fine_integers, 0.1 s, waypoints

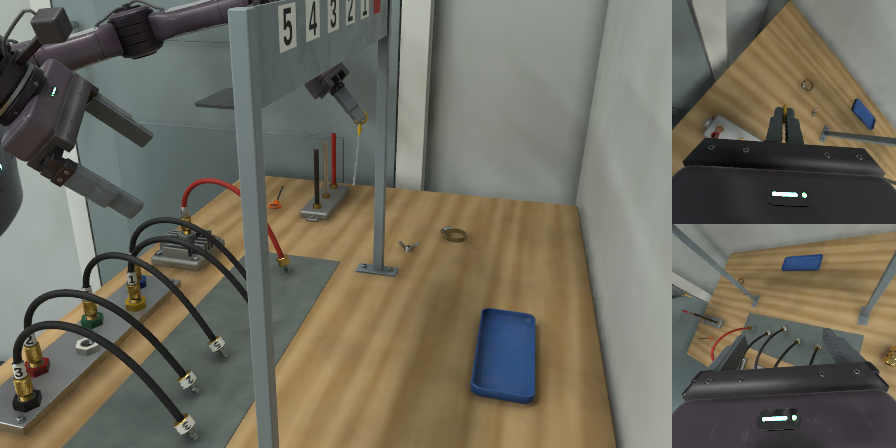R 359 -348 282, 72 17 -68, -9 -94 -33, 110. L 741 160 191, 55 -36 -76, -2 -91 41, 4. Base. Camera 424 -1005 493, 21 89 -40, 97 -23 0
35890,-34756,28250,-26308,3029,-10950,11000,74124,15990,19104,26128,1346,7824,403,0,0,0

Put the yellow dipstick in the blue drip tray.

35949,-34706,28244,-26319,3024,-10962,11000,74105,16113,19122,26139,1273,7845,0,2588,3014,-1111
